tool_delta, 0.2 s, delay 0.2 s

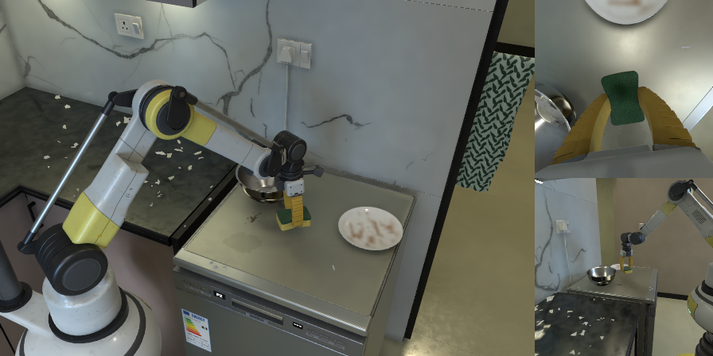R 82 997 1128, 8 100 2, 26 0 -97, 47. Camera 1070, 0 60 80, 100 0 0

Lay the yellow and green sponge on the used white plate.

R601525503501501499497
